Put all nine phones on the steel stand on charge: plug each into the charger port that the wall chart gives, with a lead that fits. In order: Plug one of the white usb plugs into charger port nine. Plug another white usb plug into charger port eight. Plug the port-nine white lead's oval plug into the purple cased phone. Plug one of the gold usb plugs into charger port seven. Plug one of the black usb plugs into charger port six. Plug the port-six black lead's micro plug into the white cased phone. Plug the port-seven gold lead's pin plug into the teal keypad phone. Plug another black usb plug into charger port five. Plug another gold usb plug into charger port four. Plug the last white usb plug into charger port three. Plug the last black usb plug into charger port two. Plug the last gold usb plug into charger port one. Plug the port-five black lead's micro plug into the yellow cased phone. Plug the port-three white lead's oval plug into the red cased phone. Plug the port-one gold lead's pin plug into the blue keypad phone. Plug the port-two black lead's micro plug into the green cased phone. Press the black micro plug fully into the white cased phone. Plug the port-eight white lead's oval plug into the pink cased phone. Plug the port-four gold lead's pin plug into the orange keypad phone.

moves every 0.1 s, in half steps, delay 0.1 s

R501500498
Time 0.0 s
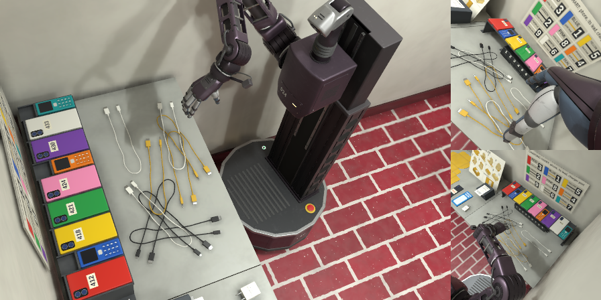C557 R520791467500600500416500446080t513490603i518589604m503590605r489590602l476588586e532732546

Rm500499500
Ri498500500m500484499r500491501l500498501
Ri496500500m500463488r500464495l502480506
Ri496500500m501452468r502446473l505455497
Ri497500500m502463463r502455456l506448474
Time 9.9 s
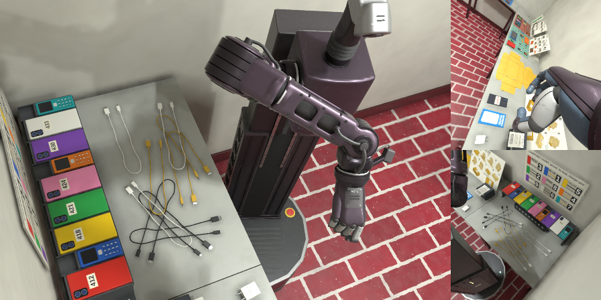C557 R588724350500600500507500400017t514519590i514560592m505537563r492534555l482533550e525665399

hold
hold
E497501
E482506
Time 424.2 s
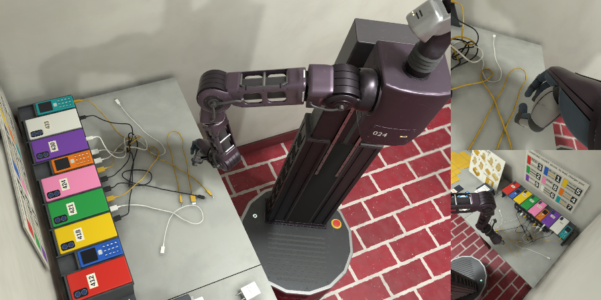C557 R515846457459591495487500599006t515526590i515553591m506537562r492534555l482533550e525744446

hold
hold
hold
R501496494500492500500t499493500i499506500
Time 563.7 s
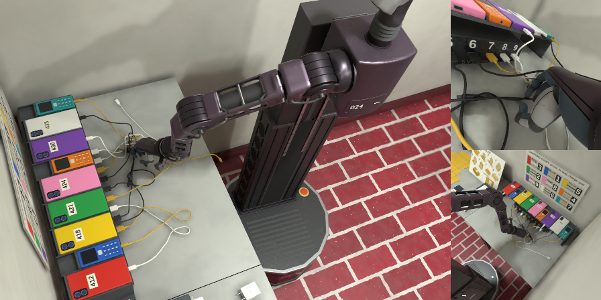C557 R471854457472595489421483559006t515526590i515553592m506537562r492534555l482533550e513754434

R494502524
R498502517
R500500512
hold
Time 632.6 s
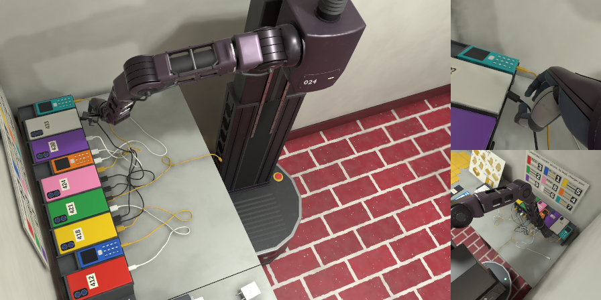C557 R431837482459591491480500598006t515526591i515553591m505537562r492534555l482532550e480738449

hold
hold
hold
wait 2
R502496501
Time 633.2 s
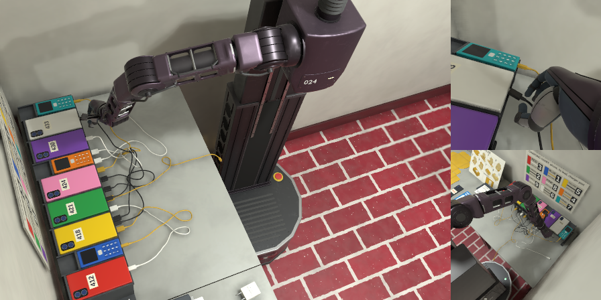C557 R430839482459591491480500598006t515526591i515553591m505537562r492534555l482532550e480740450

hold
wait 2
Rt500504500i501495500
hold
R504498500
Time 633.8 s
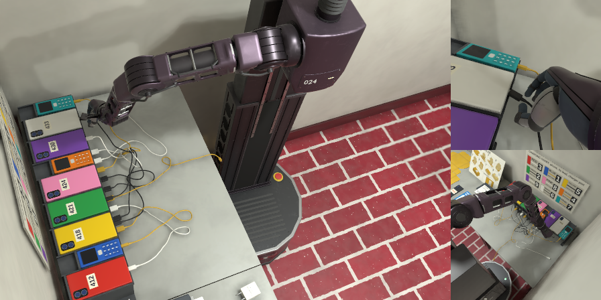C557 R430839482459591491480500598005t515527591i515552591m505537562r492534555l482532550e480740450

Rt500503500i500495500
hold
Rt500503500i501495500
Rt500499500
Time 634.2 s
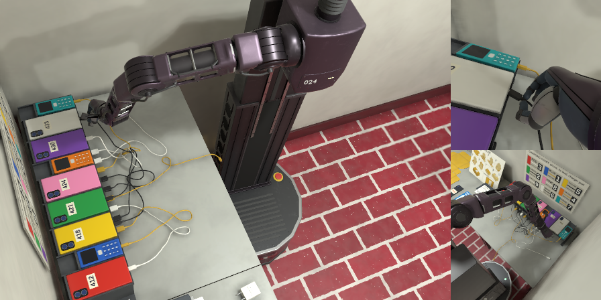C557 R430839482459591491480500598000t515530591i515546592m505537562r492534555l482532550e480740450

Rt500503498i501497498m500500499
Rt501507496i501493496m500500497r500500498l500500498
Rt501510495i501492495
R502498501500496500500m500500497r500500497l501500498
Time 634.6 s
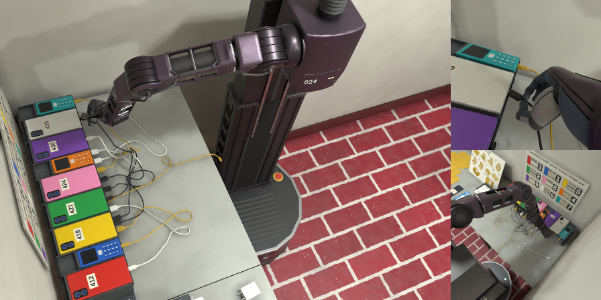C557 R430839482459591491480500598000t515531591i516545592m505537561r492533555l482532550e480740450

R500498504500488500500m500500497l501500498
R500498509500482500500r500500498
R497498510500478500500m500500497r500500498l500500498
R495498509500478500500r500500498l500500498
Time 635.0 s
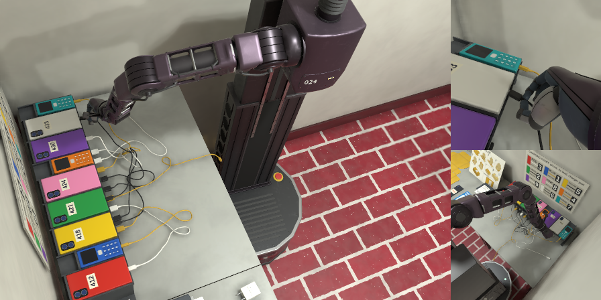C557 R430838483459591488473500596000t515531590i516544591m506537558r492533552l483532547e480740450

R494498506499482502500
R494498503499488502500m500500498r500500498l500500498
R494498499
R493498496
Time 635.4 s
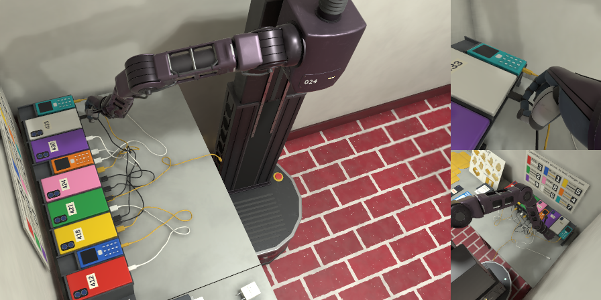C557 R429839484461591483461501592000t514532590i516544591m506537555r492533550l483533545e480740452

R490498493m500501498r499501499l500501499
R491498491
R491498491
Rr500501499l500501499
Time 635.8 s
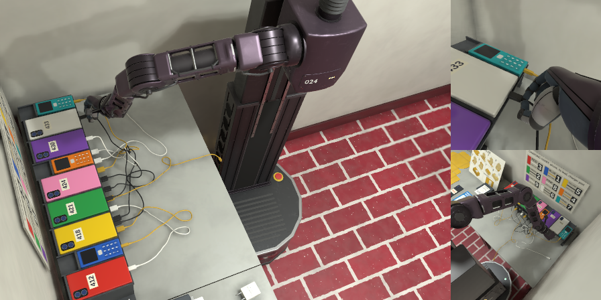C557 R428839484461591483461501592000t514532590i516544591m506538553r492534549l482533544e480741452

hold
hold
R497498496t502507496i501494496m500500501
R504498500t501502499i500500499m500499504r500500503l501499502
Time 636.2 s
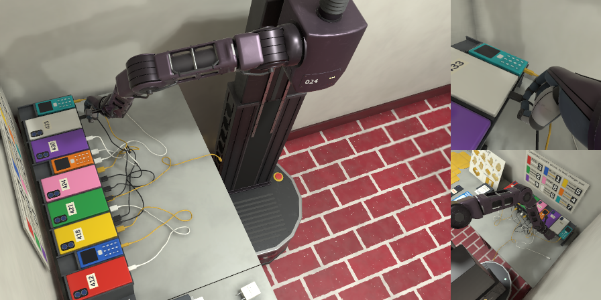C557 R428839484461591483461501592000t514532590i516544591m506538553r492535548l482534543e480741452

R506498501t501496500i499506500m500497506r500501505l500499504
Rt501494501i499508501m500499508r500499506l501498505
Rt501494501i499508501l500499502
R506496501i499505501r500500502l500500501
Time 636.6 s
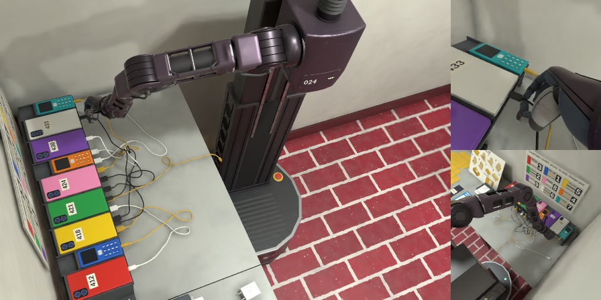C557 R428839484461590483460500592001t514529590i515549591m506536559r492535552l482533547e479741452

R508494502t500499500i500501500m500500502r500500502l500500501
R512492504
R519486506
R527480508l500500501
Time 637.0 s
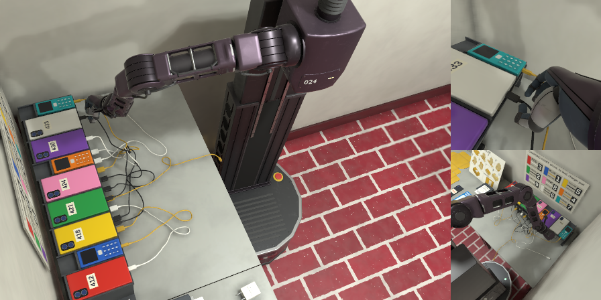C557 R430838485461590483461500592006t515526591i515553592m506536562r492534555l482532548e479740452

R538472514
R547466519
R543468517l500500501
R530476512
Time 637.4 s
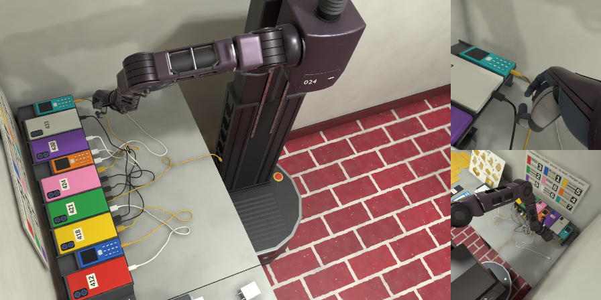C557 R436833488461590483461500592006t514526590i515553592m506536563r492534555l482532549e479735449

R517486507
hold
hold
hold
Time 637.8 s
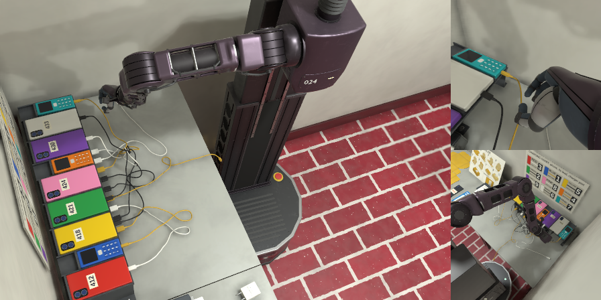C557 R440830490461590483461500592006t514526590i515553592m506536563r492534555l482532550e479733447

hold
hold
R504500497
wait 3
R504498497 B500499499
R507498490500498500500 B499498497
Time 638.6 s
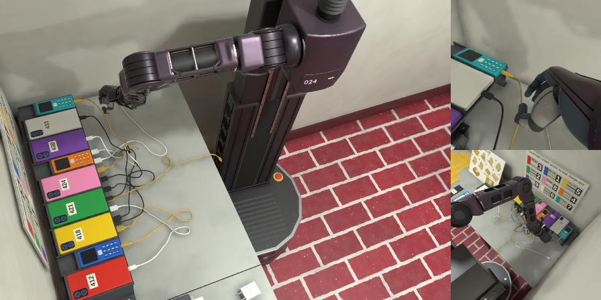C557 R440830489461590483461500592006t514526590i515553592m506536563r492534555l482532550e479733447

R510500482500496500500 B498497494
R513500475500496500500 B497495490
R520498470500494500500 B496493487
R522498462500492500500 B495492485
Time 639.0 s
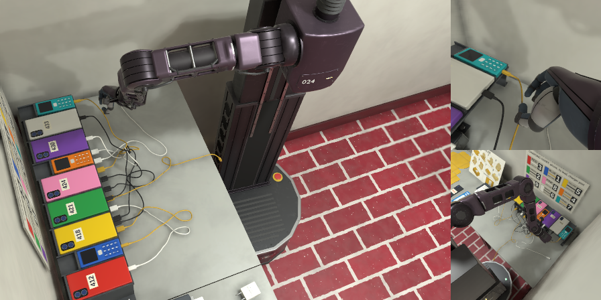C557 R440830489461591483461501592006t514526590i515553592m506536563r492534555l482532550e477732449

R527500455500492500500 B494491483
R530500452500492500500 B494490480
R533498449500492500500 B494489479
R534498445500490500500 B493489478
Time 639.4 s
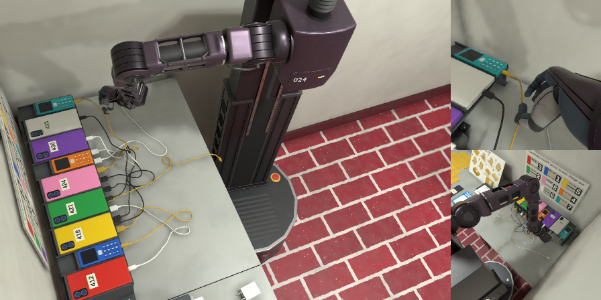C557 R440830489461591483460500592006t514526590i515553592m506536563r492534555l482532550e471730453

R533500444500490500500 B493488478
R533500447500490500500 B493488478
R531498448500490500500 B493489479
R530498449500492500500 B493490480
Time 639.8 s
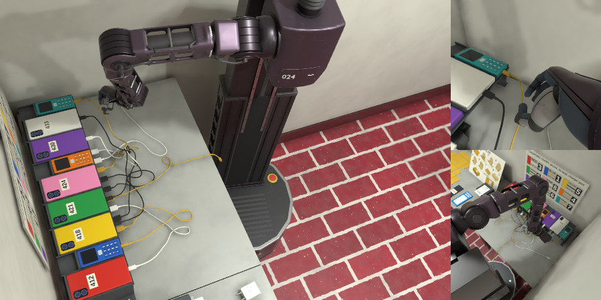C557 R440830489461591483460500592006t514526590i515553592m506536563r492534555l482532550e463728460

R529500455500492500500 B494491482
R526500460500492500500 B495491483
R521500467500494500500 B496493486
R517500472500496500500 B497494489
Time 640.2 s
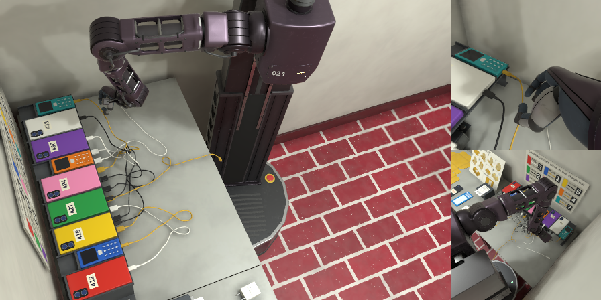C557 R440830489461591483460500592006t514526590i515553592m506536563r492534555l482532550e456728467

R515498479499496502500 B498496492
R510498488
hold
R503498497500500500500
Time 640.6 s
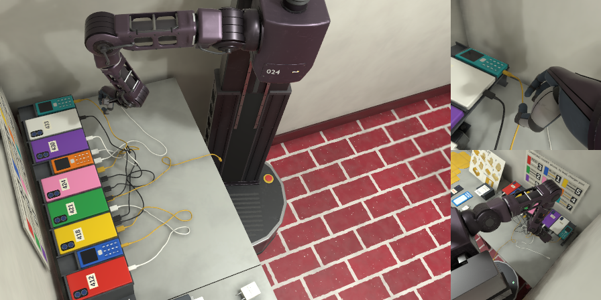C557 R440830489461591483460500592006t514526590i515553592m506536563r492534555l482532550e453728471

hold
hold
hold
hold
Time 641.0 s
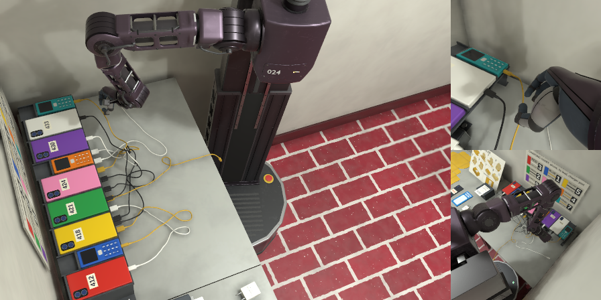C557 R441830488461591483460500591006t514526590i515553592m506536563r492534555l482532550e453728471

R510498507500508500500t500497500i500503500
R520496516500518500500
R528496525500528500500
R531498530500534500500i499501500
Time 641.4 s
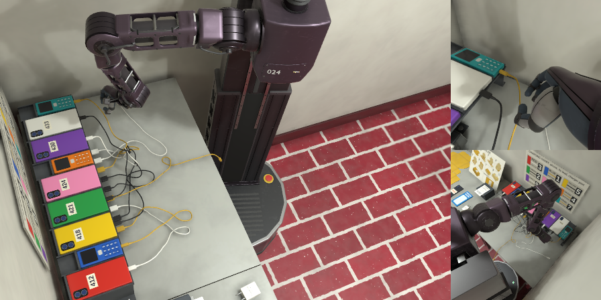C557 R442830490460591485465500594009t514524590i515555592m506536563r492534555l482532550e453728471

R531502532500536500500
R529504531500536500500
R524508532500538500500
R522510531500538500500
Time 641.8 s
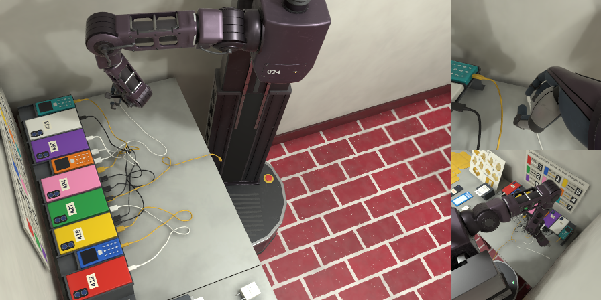C557 R448830497458590495489500599010t514523590i514556592m506536563r492534555l482532550e453729471

R520514531500536500500
R518516530501536498500
R515516529501536498500
R511518526500536500500
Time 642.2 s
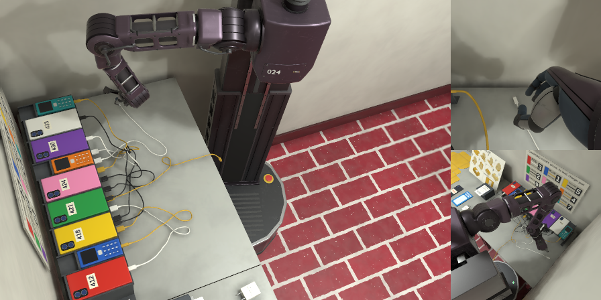C557 R452833504458591506515501599010t514523590i514556592m506536563r492534555l482532550e453731472

R510520524502536501500
R510520522502536501500
R509520519500536500500
R508522517500536500500
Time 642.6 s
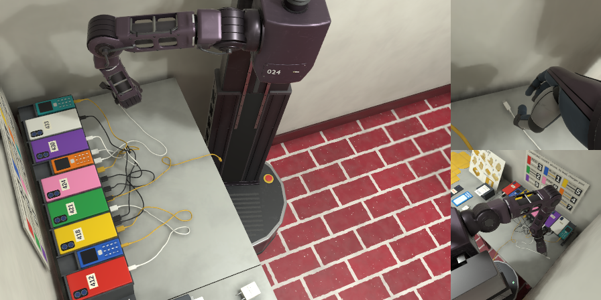C557 R453837509461590517541500591010t514523590i514556592m506536563r492534555l482532550e454734474

R503520511500532500500
R504518507500526500500
R503518505500518500500
R505520505
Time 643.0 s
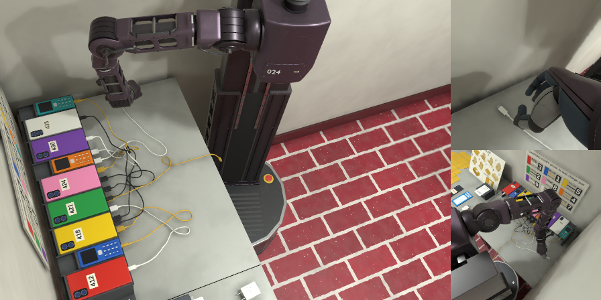C557 R454841512466590526560500580010t514523590i514556592m506536563r492534555l482532550e454737476

R503514503500504500500
hold
R502498499500500500500
hold
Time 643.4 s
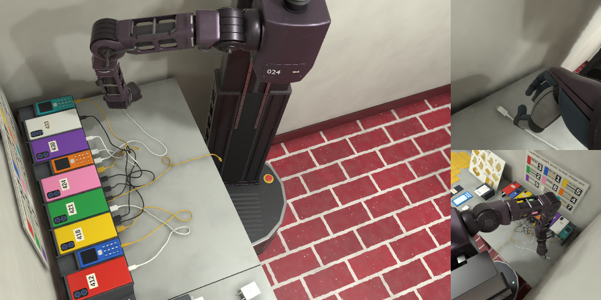C557 R454845513467590527564500577010t514523590i514556592m506536563r492534555l482532550e454740478

R502498499
R495506503500502500500t500501500i500499500
R485516508500508500500
R477530514500512500500
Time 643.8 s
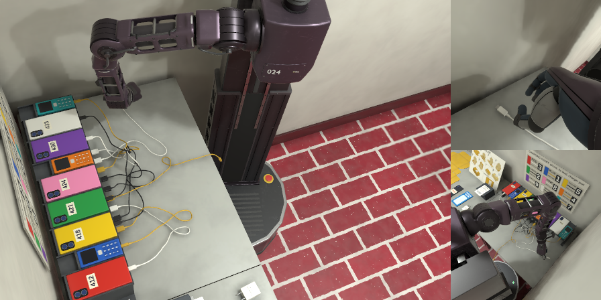C557 R454845513467591527564500577010t514523590i514556592m506536563r492534555l482532550e454741478

R477546516500516500500
R481552515500514500500
R490550507500510500500
R495540503500506500500
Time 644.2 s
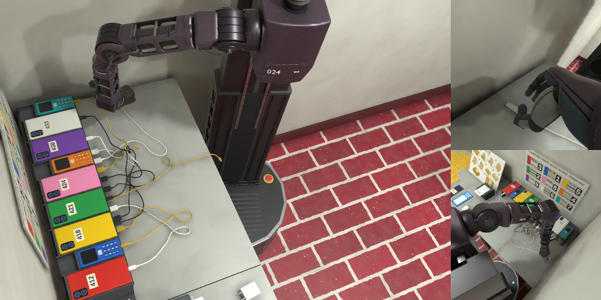C557 R449854517471591530572500570009t515524590i514555592m506536563r492534555l482532550e457750483

R501532498
R502522499
R502514499
R502508499
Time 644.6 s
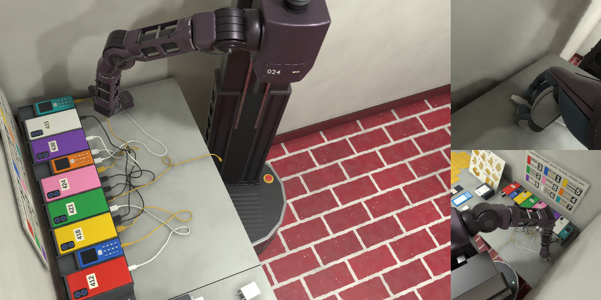C557 R448861517472591531574499568009t515524590i514555592m506536563r492534555l482532550e461758486

R502502499
hold
hold
Rt500504500i501495500
hold
